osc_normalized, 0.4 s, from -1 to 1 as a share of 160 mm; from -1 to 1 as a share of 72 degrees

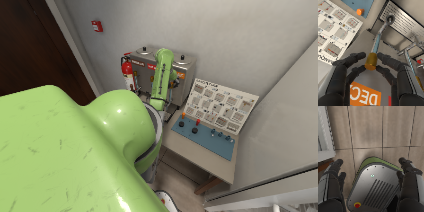R 224 -234 436, -3 -15 -99, -89 -45 9, 126, tips 18 -74 147, 18 74 147, -18 74 147, -18 -74 147. L 487 576 1047, 41 21 -89, -79 58 -23, 24, tips 18 20 147, 18 -20 146, -18 -20 147, -18 20 147. Base. Head 58 46. Camera 74 70 1501, 37 59 -72, 85 -53 0

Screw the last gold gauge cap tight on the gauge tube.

[0.000, 0.000, 0.000, 0.000, 0.000, 0.000, -1.00, 0.000, 0.000, 0.000, 0.000, 0.000, 0.000, 0.000, 0.000, 0.000, 0.000, 0.000, 0.000, -0.001, 0.006, -0.001, -0.269, -0.136, 0.583, 0.61, 0.000, 0.000, 0.000, 0.000, 0.000, 0.000, 0.000, 0.000, 0.000, 0.000, 0.000, 0.000, 0.000, 0.000, 0.000, 0.000, 0.000]
